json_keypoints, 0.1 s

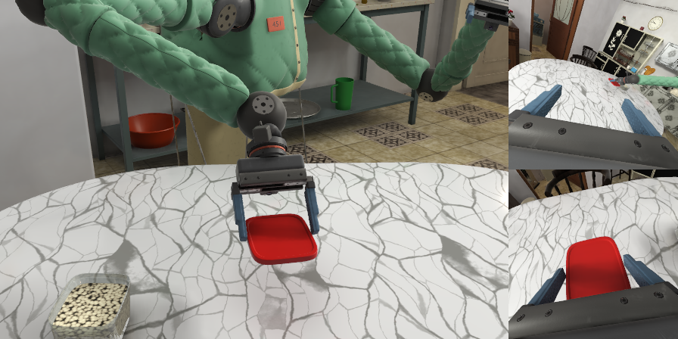R 715 -772 117, 56 -49 -66, -66 -75 0, 106. L 773 -3 343, 32 -93 -17, -92 -35 19, 110. Camera 1173 -1390 570, -58 70 -41, 77 63 -1
{"right": {"points": [647.8, -713.5, 196.6, 757.0, -724.9, 117.1, 674.0, -819.7, 116.6]}, "left": {"points": [735.3, 108.7, 362.7, 713.6, -25.8, 355.1, 833.0, 19.2, 330.2]}}

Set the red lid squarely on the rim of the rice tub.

{"right": {"points": [629.0, -747.0, 197.2, 737.3, -764.4, 118.3, 651.7, -854.0, 118.0]}, "left": {"points": [736.1, 109.5, 361.7, 714.5, -25.1, 354.3, 833.9, 19.9, 329.4]}}
